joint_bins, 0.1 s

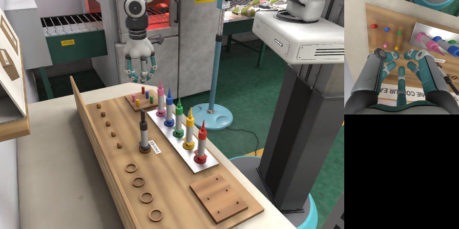R joints 0 42 101 0 37 -72, 601 4 163, -1 0 -100, 31 95 0, 29, tips 0 -22 146, 21 -7 146, 13 18 146, -13 18 147, -21 -7 146. Torso joints 789. Base. Camera 554 879 588, -7 -82 -56, -100 8 1

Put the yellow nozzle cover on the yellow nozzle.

129 137 122 128 124 122 47 128 128 128 128 128 128 128 128 128 128 128 128 127 128 128 128 128 128 128
